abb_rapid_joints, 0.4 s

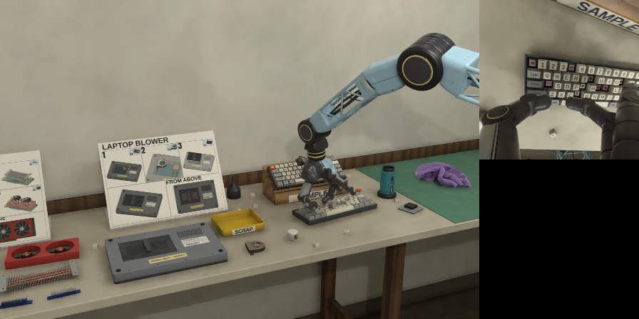R joints 18 68 -17 62 11 52 98, 813 -414 54, -7 -11 -99, -63 -77 13, 23, tips 0 -25 160, 30 118 163, 0 21 160, -30 125 157. Torso joints 592. Base. Camera 534 1180 744, 32 -90 -31, -94 -33 -2
MoveAbsJ [17.8,68.4,-17.5,61.9,11.2,52.2,97.6], vmax, fine, tool0;
g_MoveTo 22.6;
Set_thumb [0.0,-25.0,159.9];
Set_index [30.3,117.6,163.1];
Set_middle [0.0,20.9,160.3];
Set_ring [-30.3,124.8,156.7];
Set_torso [592.4];
Set_base [0.0,0.0,0.0];

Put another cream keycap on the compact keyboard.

MoveAbsJ [17.2,58.6,-13.2,83.3,9.7,39.2,84.9], vmax, fine, tool0;
g_MoveTo 23.2;
Set_thumb [0.0,-25.2,158.9];
Set_index [30.3,121.2,160.4];
Set_middle [0.0,21.5,160.2];
Set_ring [-30.3,125.1,157.0];
